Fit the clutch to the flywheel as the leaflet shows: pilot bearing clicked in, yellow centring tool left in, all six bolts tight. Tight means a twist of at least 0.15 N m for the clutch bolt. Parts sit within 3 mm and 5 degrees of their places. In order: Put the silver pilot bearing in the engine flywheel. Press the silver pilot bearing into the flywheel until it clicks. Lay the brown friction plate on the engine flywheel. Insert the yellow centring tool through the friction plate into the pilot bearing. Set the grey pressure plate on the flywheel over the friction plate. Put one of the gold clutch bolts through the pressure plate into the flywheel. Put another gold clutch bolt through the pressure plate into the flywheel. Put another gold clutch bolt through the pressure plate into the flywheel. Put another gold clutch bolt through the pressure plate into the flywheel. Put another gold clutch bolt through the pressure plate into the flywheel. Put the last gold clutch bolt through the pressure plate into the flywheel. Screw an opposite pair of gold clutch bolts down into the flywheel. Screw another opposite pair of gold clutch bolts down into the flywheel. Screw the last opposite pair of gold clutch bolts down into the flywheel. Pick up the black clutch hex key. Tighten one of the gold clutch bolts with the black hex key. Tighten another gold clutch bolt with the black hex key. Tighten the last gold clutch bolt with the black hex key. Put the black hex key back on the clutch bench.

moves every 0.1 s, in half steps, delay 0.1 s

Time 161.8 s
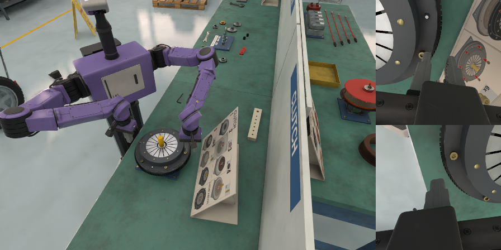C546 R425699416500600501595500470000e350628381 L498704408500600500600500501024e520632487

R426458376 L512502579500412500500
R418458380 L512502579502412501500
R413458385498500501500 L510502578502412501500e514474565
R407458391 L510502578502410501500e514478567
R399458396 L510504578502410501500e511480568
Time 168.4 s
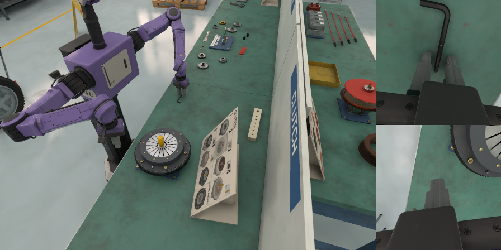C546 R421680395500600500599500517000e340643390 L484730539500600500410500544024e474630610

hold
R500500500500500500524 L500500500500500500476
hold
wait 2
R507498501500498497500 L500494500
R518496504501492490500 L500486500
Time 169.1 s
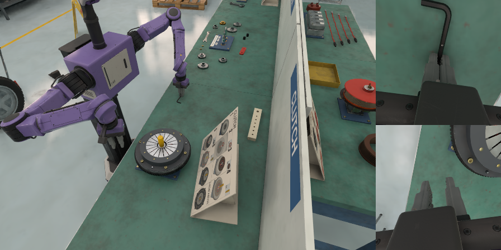C546 R422680395500600500599500517024e340643390 L484730539500600500410500544005e474630610

R541494509504484479500 L496470487500496503500
R568490516509474464500 L491454466503490506500
R589486520513466454500 L485442435506480511500
R604482522517460447500 L477438403507470518500e529444398
R609480525522456443500 L469440379508464524500e532450378
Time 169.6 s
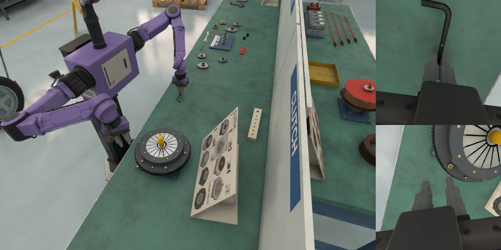C546 R431678397516599506594483529024e341642390 L483723535497600501408497539005e475624605

R612478528524456443500 L464442365506460525500e527462374
R608474529529458444500 L462444361503460528500e519474377
R604474531530460449500 L462444358503458528500e512484384
R590476525529464456500 L463444356501458528500e508494394
R570482520523472464500 L462442355499458530500
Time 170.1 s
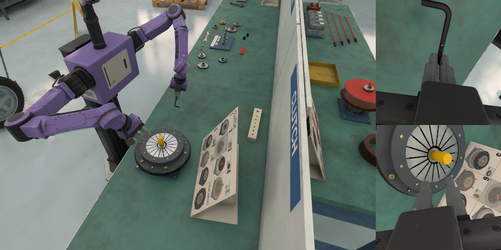C546 R453674404544583533568445548024e346641389 L477711508479598503403479512005e480616579

R544488512517482477500 L463442354498458528500
R521492507 L463442356495458528500
L465442355493456527500e494514417
L465442355492456528500e493520421
L466442354491456527500e489522422
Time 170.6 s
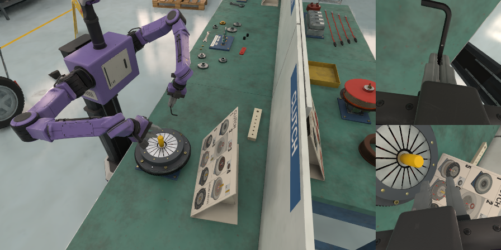C546 R463671406551571548552430549024e352640388 L470699477461592493410460483005e480616558

R501500501 L468442352489458526500e484522424
L469444351486458526500
L469446351486456526500
L472450351485456524500
L472456353483456523500
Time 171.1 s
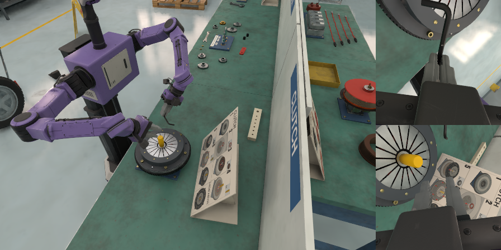C546 R463671407551571549552430549024e352640388 L463687446449582473428442461005e477621541

L476466372483462520500
L484476401486470514500
L492484437490480510500
L498492468
hold
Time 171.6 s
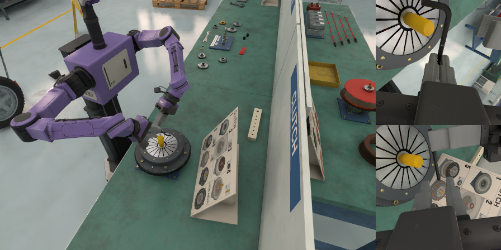C546 R463671406551571549552429549024e352640388 L458680421448571453447430452005e472625529

hold
hold
hold
R503506503 L503498500
R507512510 L504498501499498499500
R514522517
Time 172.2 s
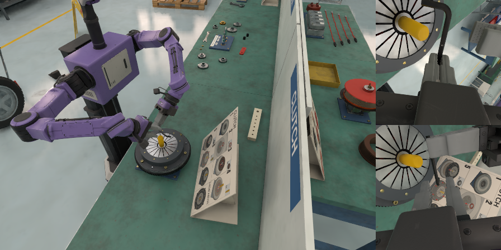C546 R463671407551571549551429549024e352640388 L459679420448570451449429452005e471626528

R520530522
R523534522 L501498501501500499500
R522532521
R517522517501500499500
R512514511
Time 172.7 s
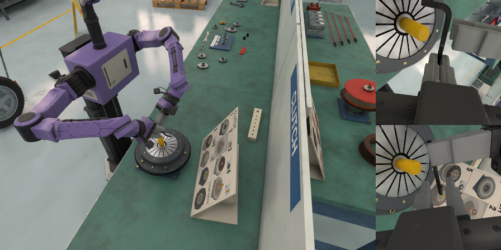C546 R467677411551571549552430549024e355640387 L459679420449571451448429451005e471625528

R506508506
hold
hold
hold
R499500501500500500476
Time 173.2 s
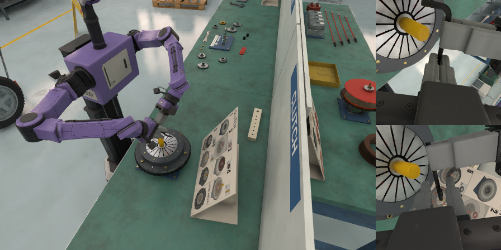C546 R468679412551570549551429548024e356640387 L459679420449571451448430451005e471625528

hold
hold
R500498500
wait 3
L500500500500500500519
hold
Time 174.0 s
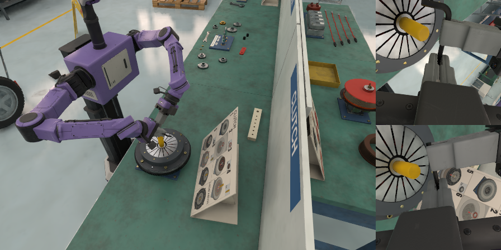C546 R468679412551570549551429548005e356640387 L459679420449571451448430451005e471625528

hold
hold
L501498501
L507492507
L514480517
L528470538
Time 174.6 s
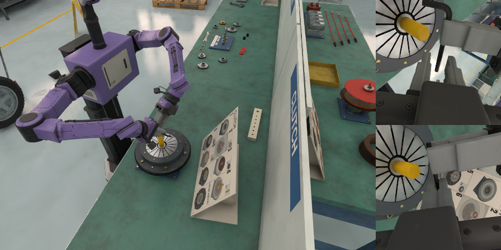C546 R468679412551570549551429548005e356640387 L460678420449571451448430451024e471625528

R499498501499500501500 L539464563
R490494507496498507500 L546470594e541470593
R475492515492498514500 L548480621
R445492531482494530500 L546492639
R415500543473490546500 L544500648
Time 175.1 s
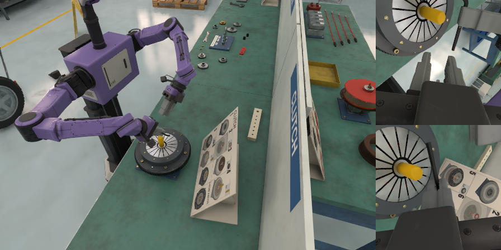C546 R466679413547574548554433551005e356639387 L468673437450571451449429451024e477620542

R389518552462486560500 L541504651
R375540555456484569500e518470504 L541506651
R374562553453482569500 L542508652
R382574547457482564500 L545506652e498514637
R407568536467484549500 L544506651
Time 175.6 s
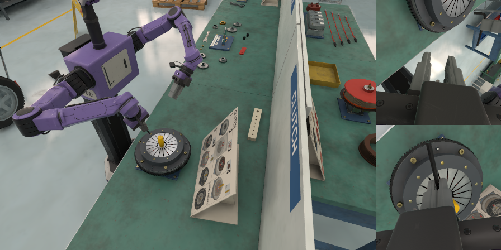C546 R443685424507596525567476570005e357634388 L476674469450571450449429451024e481616572

R435552524478488534500 L544506651
R463530512488494519500 L542506649
R483514506 L542506649
R496504501497500503500 L542506649
L542508652e457552608
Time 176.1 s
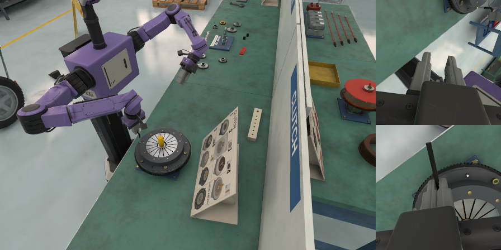C546 R432694427487598512565499576005e362632389 L485675500450571450449429451024e477621599

L544508651
L544508651
L544506651
L544506651
L542506646
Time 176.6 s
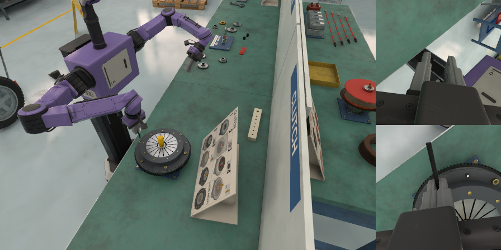C546 R432694427487598512565500576005e362631389 L494676532450571450449429452024e466632620

L539508638
L532506611
L523506580
L514502546
R499500499
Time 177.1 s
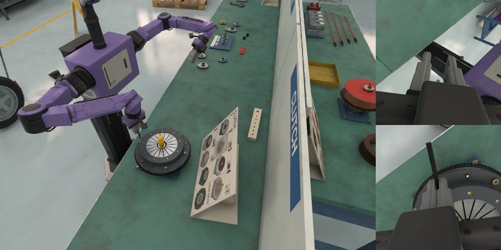C546 R432694428487598512565500576005e362631389 L500677556450571450449429452024e458643629

hold
hold
hold
R499510501
R497522500
R496532499
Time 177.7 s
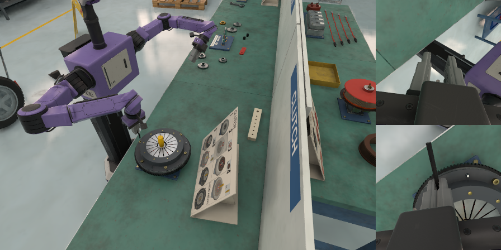C546 R432694427487599511565500576005e362631389 L501677558449571451448429451024e458643629

R496536499
R497530500
R499522499
R501512499
R503506497
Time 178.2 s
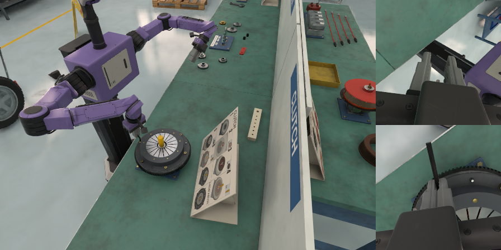C546 R431701427487598512565500576005e362633388 L501677557449571451448430451024e458643629

R504502499500506500500
R506504497500512500500
R507504498499522501500
R507504498500528500500
R507504501497534497500
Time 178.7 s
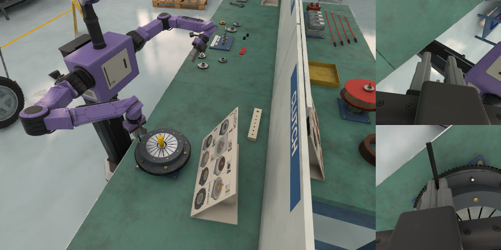C546 R432701427487598513570500572005e362633388 L500677558449571451448430451024e458643629

R507504501494536494500
R506504503490536493500
R506506503487536493500e493504499
R506506503487536493500
R506506503487538493500
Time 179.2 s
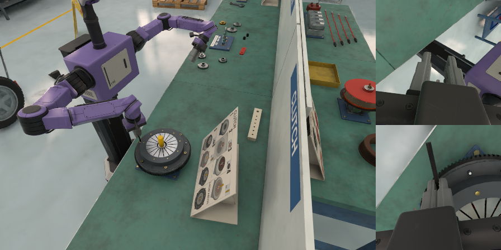C546 R433702429494599510586500551005e361633388 L501677558449571451448429451024e458643629

R506506503487538493500
R506506503487538496500
R506506503489536497500
R506504503490534499500
R504504501
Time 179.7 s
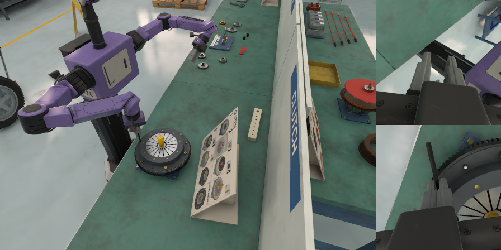C546 R434702430499600502595500530005e362632389 L501677558449571451448429451024e458643629

R503502500497516500500
hold
R501502499500506500500
hold
hold
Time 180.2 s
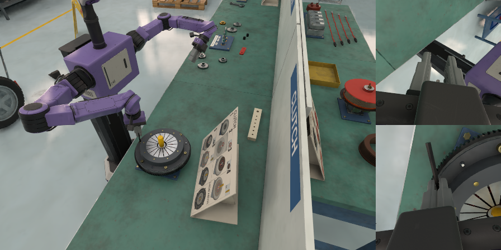C546 R434702430500600500598500521005e363630389 L501677558449571451448430451024e458643629

R506502500500524500500
R508502500500540500500
R508502500500540500500
hold
hold
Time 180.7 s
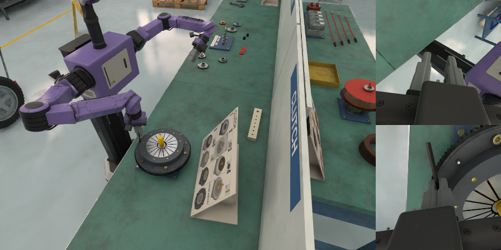C546 R435702430500600500600500506005e364629389 L501677558449571451448430451024e458643629

hold
hold
R499502499500496500500
R496500499500486500500
R496490499500486500500
R496478499
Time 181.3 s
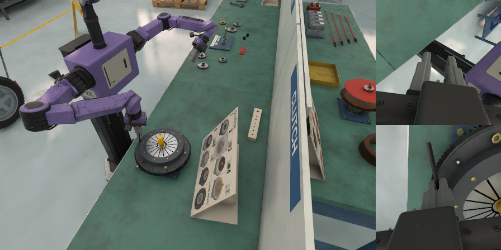C546 R435702430500600500600500507005e364629389 L501677558449571451448429451024e458643629

R499466496500496500500
R500462492500496500500
R505460472504490501500
R510460446509482503500e476516496
R514472413514470503500
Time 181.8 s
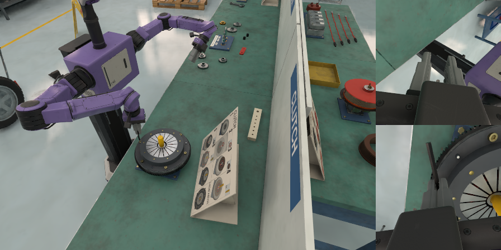C546 R435696429500600501599500513005e362628389 L501677558449571451448429451024e458643629

R515486389518464504500
R516498379518462504500
R515504387517464505500
R513508412513470504500
R507508440509478503500
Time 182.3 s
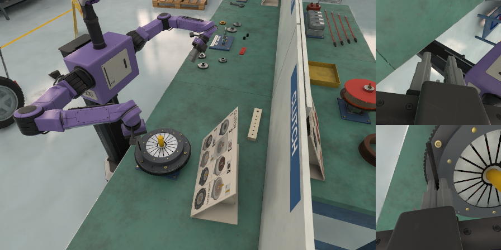C546 R439693405494599514592500538005e359633388 L501677557449571451448430451024e458643629

R504508467
hold
hold
R500500500
hold
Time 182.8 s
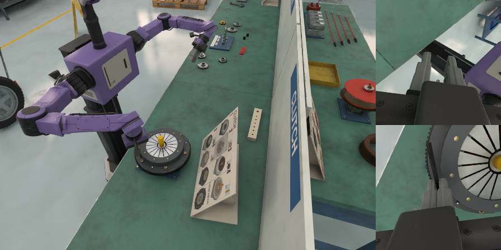C546 R439694399492598516589500545005e360633388 L501677558449571451448430451024e458643629

hold
R499510501
R499520501
R497532503
R499534501
R499528501
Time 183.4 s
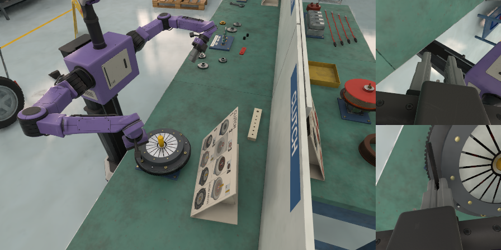C546 R439698400492598516589500545005e360634388 L501677558449571451448430451024e458643629

R497520500
R499512499
R501506496500502500500
R503506494499506501500
R504506493499512501500
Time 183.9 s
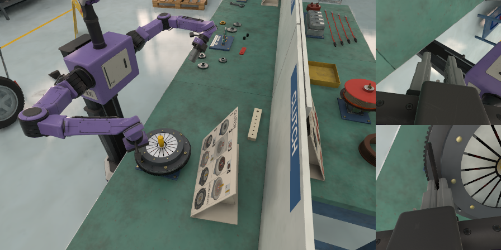C546 R439701400492598516590500544005e360635388 L500677558449571451448430451024e458643629

R506506494500522500500
R506506497500530500500
R506506497496534499500
R504508499490536499500
R506510500487536499500
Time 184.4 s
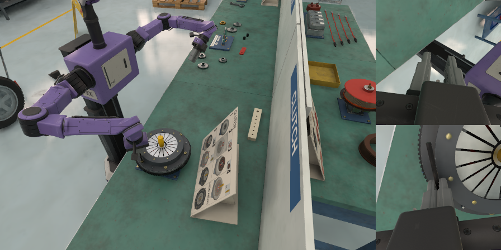C546 R440701400495599516596500528005e360635388 L501677558449571451448429451024e458643629

R506510500487536499500
R507510501487536499500e497500500
R507504501487536499500
R507504501486538500500
R507504501486538500500
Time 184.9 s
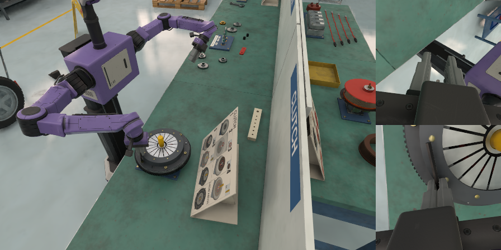C546 R441702401499600507600501503005e359634388 L501677558449571451448429451024e458643629

R507504501487536502500
R506504500492532500500
R506502500496524501500
R503502500
hold
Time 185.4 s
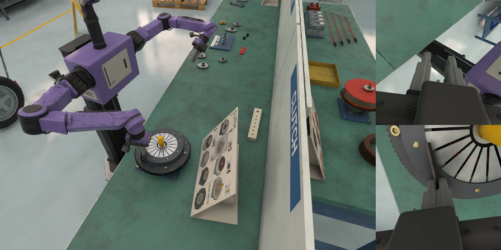C546 R443702401500600500598500482005e361632388 L501677558449571451448430451024e458643629

hold
hold
R497502500500492500500
R497500500500484500500
R496490501500482500500
R497478500
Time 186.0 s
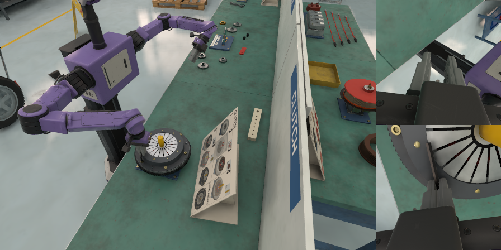C546 R442702401499600500599501486005e361632388 L501677558449571451448429451024e458643629

R501466499500494500500
R506460497500492500500e501494501
R520458491503476500500e513494501
R534460482508460500500
R552472472511440500500
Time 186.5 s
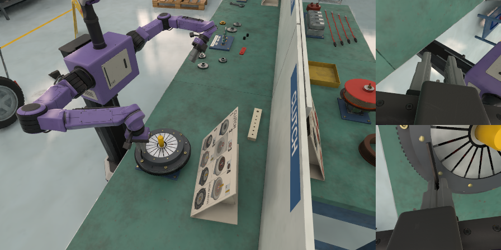C546 R444695400500600501600501497005e361631389 L501677558449571451448430451024e458643629

R563486466513426501500
R570496465514416503500
R571500463516412504500
R569502463514416505500
R562504465511422505500e592522519
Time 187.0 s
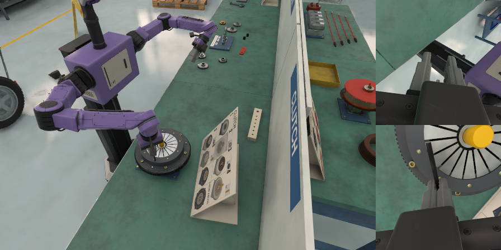C546 R457693394493599510586501551005e376630391 L501677558449571451448430451024e458643629

R548508474507440504500e574522518
R532510481503458503500
R515508490501476501500
R507504496
hold
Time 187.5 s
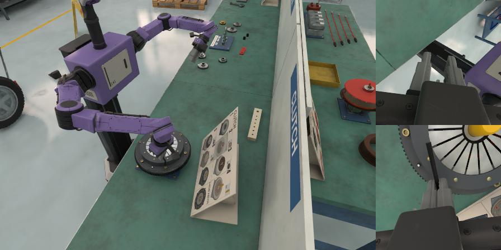C546 R466694389486598511563500578005e390633394 L501677558449571451448430451024e458643629

hold
hold
R497510500
R497520500
R496532499
R497536500
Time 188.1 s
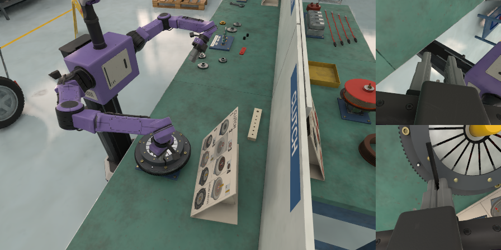C546 R466695389486598511562500578005e390634394 L501677558449571451448429451024e458643629

R497532500
R499522501
R500512497
R503504497500502500500
R503504497500508500500
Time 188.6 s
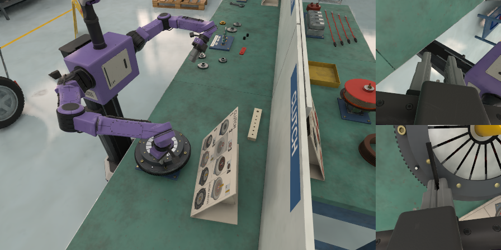C546 R465701389486598511562500578005e390636394 L501677558449571451448430451024e458643629

R506504497500514500500
R507504498500522500500
R507506498499528499500
R507506501496534496500
R507508501493536493500
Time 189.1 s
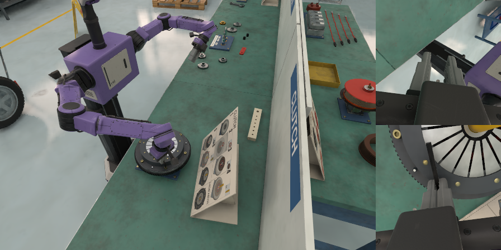C546 R466701389487598513570500571005e391635394 L500677558449571451448430451024e458643629

R506508503490536493500
R506508503489536492500e476500491 L503502497
R506508503487536493500e481496493
R506506503489536495500e484494496
R506506503489538495500
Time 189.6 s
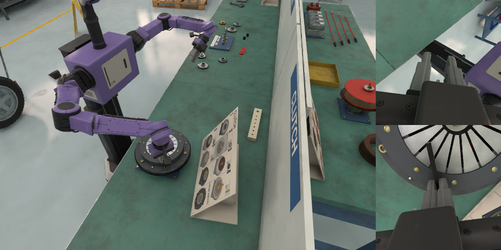C546 R467702391495600508586500551005e387634393 L501677558449571451448429451024e458643629

R506506503489538495500
R506504503490538496500
R504504501491534497500
R504504501496524499500
R503504500497514500500
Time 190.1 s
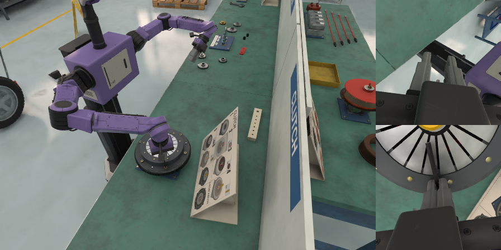C546 R468702392500600501596500529005e386632393 L501677558449571451448429451024e458643629

hold
hold
hold
R499502499500494500500
R496500499500484500500
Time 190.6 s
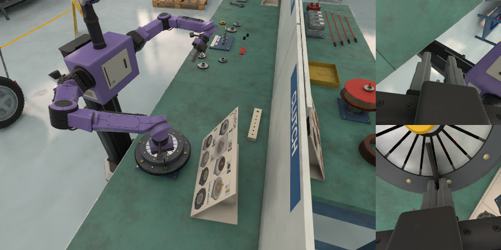C546 R468702392500600500597500524005e386631393 L501677558449571451448430451024e458643629

R494490497500484500500
R496478499500488500500
R500466500500494500500
R506460506501494501500
R520460517506484503500
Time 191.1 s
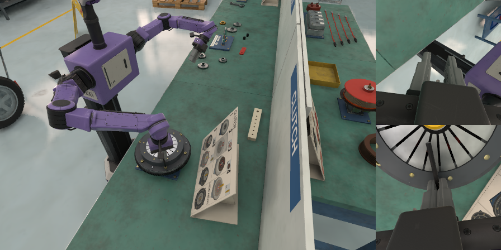C546 R467699392500600500595500532005e385630393 L501677557449571451448430451024e458643629

R537460530510468504500e543498516
R560470547513450507500e570506528
R573484559514438508500e593518539
R579496565516434510500e604522553
R575504561514438511500
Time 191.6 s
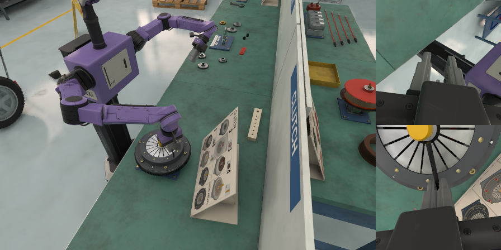C546 R477692400494600507581501559005e395630397 L501677557449571451448430451024e458643629

R559508548511452508500
R539510535507466504500
R519508518504482501500
hold
R501500501500498500500
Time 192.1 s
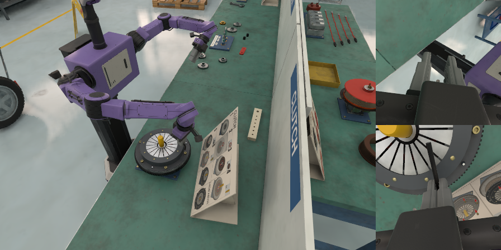C546 R487694409486598511561500580005e411635408 L501677558449571451448430451024e458643629

hold
hold
hold
R499510499
R497520500
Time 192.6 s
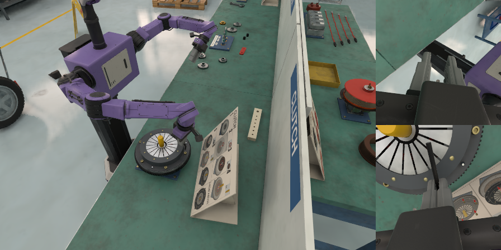C546 R487694409486598510560500580005e411635408 L501677558449571451448429451024e458643629

R497532500
R497536500
R500532500
R500522500
hold
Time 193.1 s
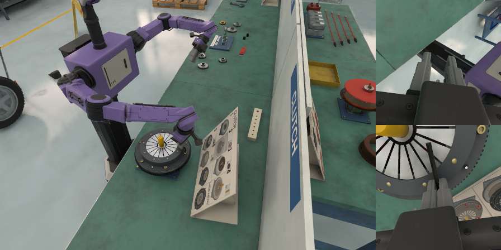C546 R487700409486598510560500580005e411637408 L501677558449571451448430451024e458643629

R501504499
R503504497500504500500
R506504497500512500500
R507504498500522500500
R507504498500530500500
